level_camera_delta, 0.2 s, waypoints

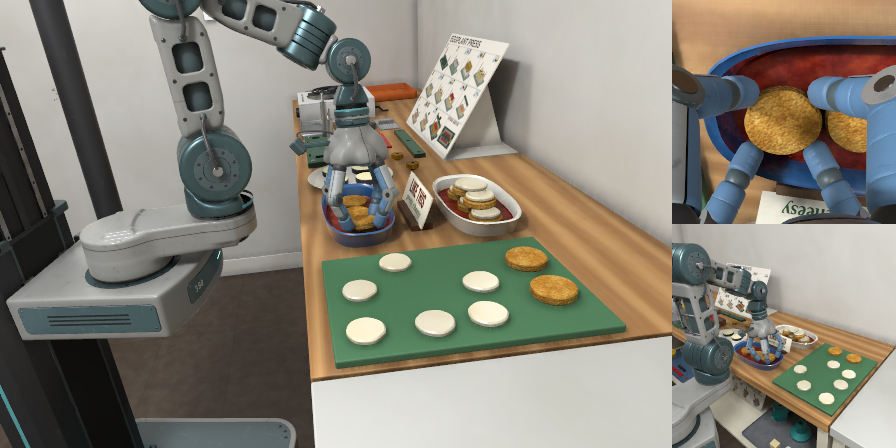R 16 352 792, 2 99 -15, 63 10 77, 54, tips 0 -37 157, 37 0 157, 0 36 157, -37 0 157. Base. Camera 390, -3 42 91, 100 8 0

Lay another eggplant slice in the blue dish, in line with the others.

R500506500500500500502t500498500i502500500m500502500r498500500 B500500500
